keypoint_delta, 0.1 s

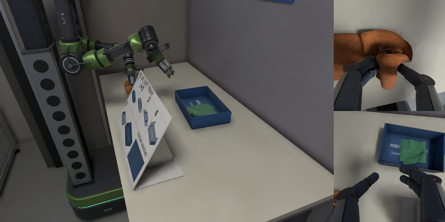R -13 423 1045, 47 87 15, 45 -9 -89, 42, tips 0 -30 145, 12 29 147, -12 29 146. L -234 596 1224, 4 98 -19, 23 -19 -95, 19, tips 0 17 144, 12 -19 146, -12 -19 146. Base. Camera 625, -2 53 85, 100 4 0

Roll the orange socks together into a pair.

R500500500499501504503500496t500500500i500500500m500501500 L491504530516473449515494451t500500500i500500500m500500500 B500500500
